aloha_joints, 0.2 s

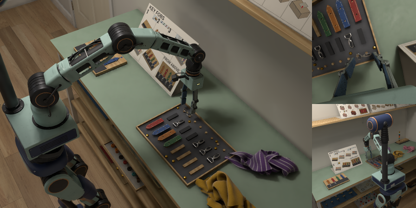R joints 14 58 2 65 -8 63 -7, 614 -168 904, -12 -7 -99, 5 100 -8, 65. Torso joints 405. Base. Camera -196 -1124 2211, 38 58 -72, 83 -55 0
[0.253, 1.005, 0.031, 1.141, -0.137, 1.097, -0.114, 0.47, 0.405, 0.000, 0.000, 0.000]

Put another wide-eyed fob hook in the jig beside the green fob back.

[0.252, 1.016, 0.030, 1.141, -0.138, 1.086, -0.113, 0.47, 0.405, 0.000, 0.000, 0.000]
